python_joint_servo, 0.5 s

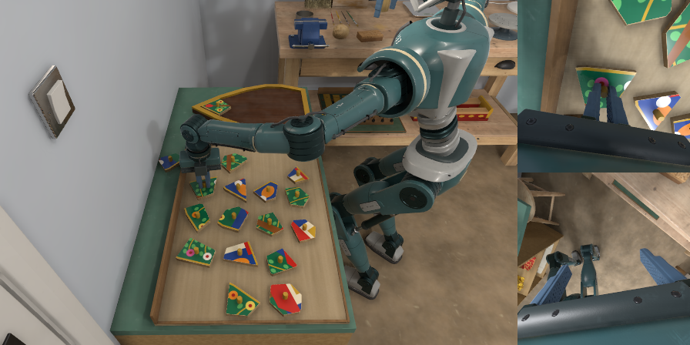R joints -13 122 31 114 -55 90 -144, 356 -323 290, 0 0 -100, 0 -100 0, 110. L joints 70 88 -84 73 -87 76 -53, 359 630 33, 0 0 -100, -62 -78 0, 11. Torso joints 305. Base. Camera -256 1040 801, 49 -51 -71, -73 -69 0
right.servo_j([-0.219, 2.127, 0.535, 1.989, -0.969, 1.577, -2.508])
right.gripper.move(0.110)
left.servo_j([1.224, 1.529, -1.471, 1.282, -1.510, 1.329, -0.929])
left.gripper.move(0.011)
torso.move(0.305)
base.move(0.000, 0.000, 0.000)

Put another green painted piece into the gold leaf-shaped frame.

right.servo_j([-0.220, 2.127, 0.535, 1.988, -0.968, 1.577, -2.509])
left.servo_j([1.307, 1.506, -1.372, 1.375, -1.572, 1.499, -0.793])
left.gripper.move(0.000)
